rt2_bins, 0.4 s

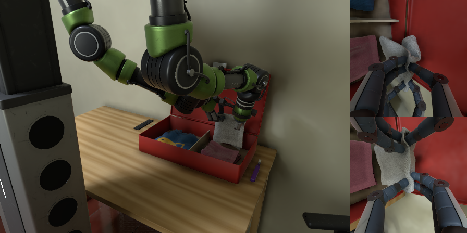R 555 -219 155, 71 32 -63, 64 8 76, 3, tips 0 -8 141, 12 12 146, -12 12 146. L 547 -141 155, 69 -15 -71, 73 9 68, 0, tips 0 6 142, 12 -10 145, -12 -9 145. Base. Camera -294 -544 527, 74 56 -39, 61 -79 2

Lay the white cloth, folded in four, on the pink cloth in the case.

0 118 126 117 128 129 128 255 128 128 128 128 128 128 128 128 128 117 126 117 128 128 128 255 128 128 128 128 128 128 128 128 128 128 128 128
